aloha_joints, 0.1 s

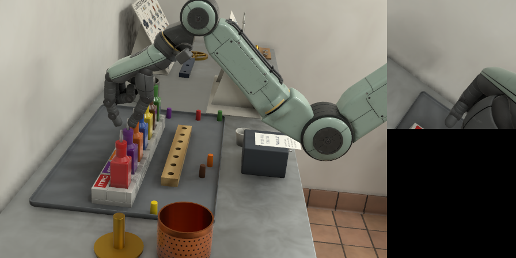R joints 0 40 95 0 -94 0, 776 17 197, 6 0 -100, 100 -1 6, 1, tips 18 43 148, 21 72 150, 8 54 77, -14 51 68. Torso joints 679. Base. Camera 567 943 594, 7 -91 -40, -99 -10 6
[0.002, 0.696, 1.657, -0.005, -1.647, 0.004, 0.01, 0.018, 0.043, 0.148, 0.021, 0.072, 0.150, 0.008, 0.054, 0.077, -0.014, 0.051, 0.068, 0.679, 0.000, 0.000, 0.000]

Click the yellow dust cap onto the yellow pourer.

[-0.035, 0.616, 1.759, -0.029, -1.675, 0.028, 0.14, 0.019, 0.032, 0.149, 0.020, 0.082, 0.150, 0.008, 0.053, 0.083, -0.014, 0.050, 0.074, 0.679, 0.000, 0.000, 0.000]
